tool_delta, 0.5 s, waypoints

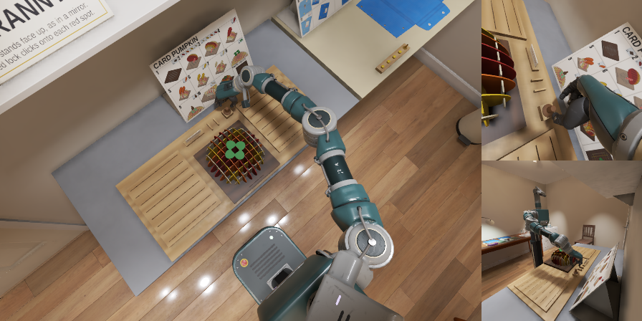R -52 985 535, 0 100 -1, -100 0 7, 20, tips 15 22 124, 15 71 126, 6 44 75, -9 40 66, -21 39 60. Base. Camera 1082, 1 96 28, 100 -1 0

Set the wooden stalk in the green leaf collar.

R499498534500499499499t500500500i500500500m500500499r500500499l500499499 B500500500
